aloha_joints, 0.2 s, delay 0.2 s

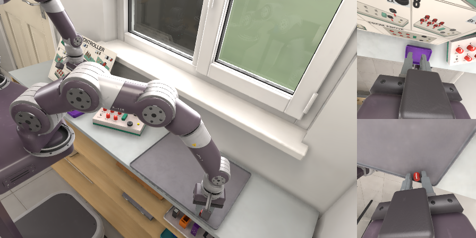R joints 59 56 26 61 0 37 -91, 313 -604 764, 0 0 -100, 53 -85 0, 27. L joints 0 18 38 101 0 24 0, 401 189 861, 0 0 -100, 0 -100 0, 22. Torso joints 683. Base. Camera -138 -718 1507, 66 40 -63, 60 -79 13
[0.006, 0.308, 0.659, 1.760, 0.003, 0.411, -0.006, 0.24, 1.026, 0.970, 0.460, 1.063, 0.004, 0.647, -1.584, 0.29, 0.683, 0.000, 0.000, 0.000]

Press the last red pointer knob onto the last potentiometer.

[0.006, 0.308, 0.659, 1.760, 0.004, 0.410, -0.007, 0.24, 1.027, 0.943, 0.461, 1.079, 0.004, 0.658, -1.585, 0.00, 0.683, 0.000, 0.000, 0.000]
